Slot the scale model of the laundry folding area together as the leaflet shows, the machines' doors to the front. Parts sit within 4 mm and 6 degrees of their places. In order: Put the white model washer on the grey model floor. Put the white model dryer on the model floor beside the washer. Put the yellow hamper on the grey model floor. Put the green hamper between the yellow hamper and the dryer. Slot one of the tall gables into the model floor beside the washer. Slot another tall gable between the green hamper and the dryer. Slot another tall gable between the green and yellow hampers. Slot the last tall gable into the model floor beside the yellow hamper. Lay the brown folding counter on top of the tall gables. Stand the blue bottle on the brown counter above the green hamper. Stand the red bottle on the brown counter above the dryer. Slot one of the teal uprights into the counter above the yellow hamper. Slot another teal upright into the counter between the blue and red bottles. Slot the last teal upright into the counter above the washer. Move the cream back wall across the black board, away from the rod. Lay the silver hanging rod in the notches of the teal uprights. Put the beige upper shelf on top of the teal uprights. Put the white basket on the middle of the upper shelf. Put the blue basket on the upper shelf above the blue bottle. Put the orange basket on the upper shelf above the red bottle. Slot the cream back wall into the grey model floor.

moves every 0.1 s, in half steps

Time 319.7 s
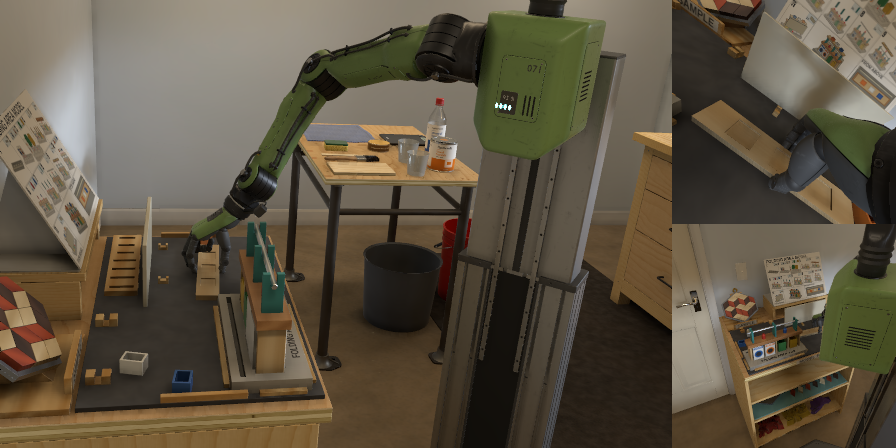C520 R441666629500600500403500477043t515518626i517576625m500575626r490540566e498560665

Rt502519494i505495499m505495497
Rt501517492i505492499m505494496
Rt500515492i504489499m504492496
Rt499514493i502488500m502490497
Rt498514496i499490500m499488498
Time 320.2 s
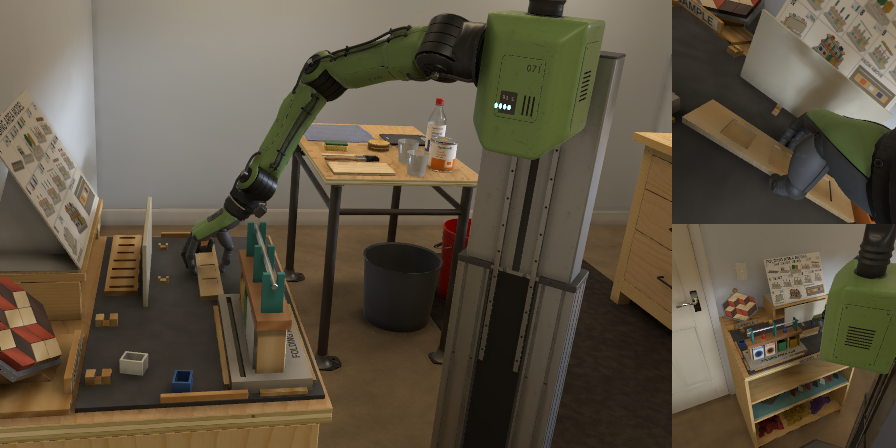C520 R441666630500600500403500477043t516519621i525576625m508577624r490540566e498560666

Rt496497503i496500500m496499501
Rt497502504i494501500m495500502
Rt500509504i494501500m494500502
Ri494502499m494500501
Rt502510501i500500499
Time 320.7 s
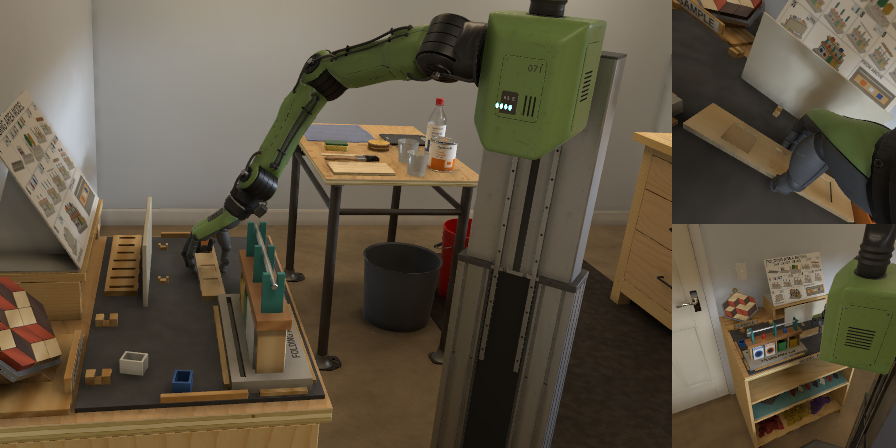C520 R441666629500600500403500477045t513518626i517578625m501578627r490540566e498560665

Rt502509499i504498500m501498499
Rt502505496i506496500m506496497
Rt501501495i505493500
Rt501502494i504492500m505494497
Rt501508493i502492500m504494497
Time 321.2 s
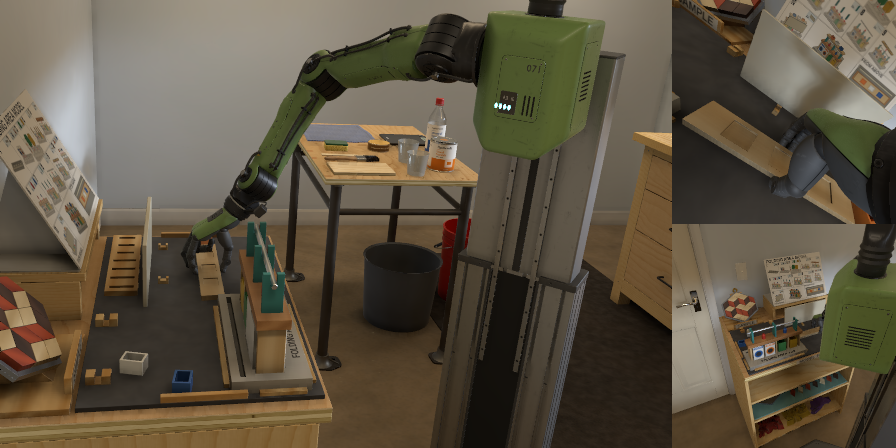C520 R441666630500600500403500477045t515516623i523576625m505576624r490540566e498560666

Rt500506496i499494500m503495499
Rt499504501i496496500m500496501
Rt499504504i494497500m496496502
Rt500509505i494498500m495496503
Rt501511504i494501499m495499502
